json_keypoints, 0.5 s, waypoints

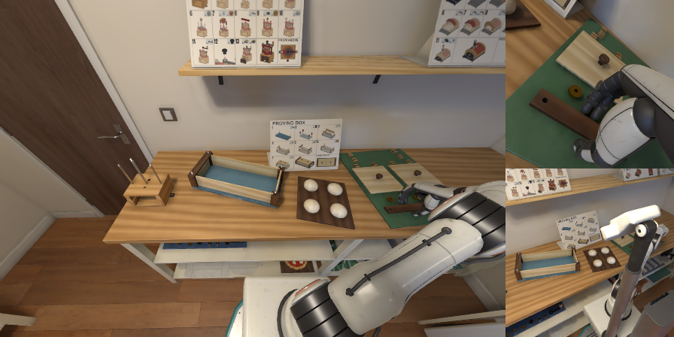R 481 -603 916, -1 0 -100, 99 11 -1, 48, tips 21 32 176, 34 101 178, 8 101 178, -14 57 94, -31 55 85. Base. Head 0 44. Camera 23 153 1615, 72 0 -69, 0 -100 0
{"arm": {"points": [482.0, -603.8, 1036.0, 447.6, -607.1, 916.2, 515.1, -599.6, 915.8], "thumb": [21.2, 31.6, 176.5], "index": [33.7, 100.6, 178.4], "middle": [8.4, 101.1, 177.7], "ring": [-14.0, 56.9, 93.8], "little": [-30.6, 55.4, 84.8]}, "base": [0.0, 0.0, 0.000], "head": [0.001, 0.767]}

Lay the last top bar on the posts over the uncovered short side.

{"arm": {"points": [481.5, -603.2, 1026.0, 451.9, -606.7, 906.0, 510.7, -600.0, 905.9], "thumb": [21.2, 35.7, 176.4], "index": [33.6, 94.4, 178.2], "middle": [8.4, 96.1, 177.7], "little": [-30.3, 55.4, 84.9]}, "base": [0.0, 0.4, 0.000]}
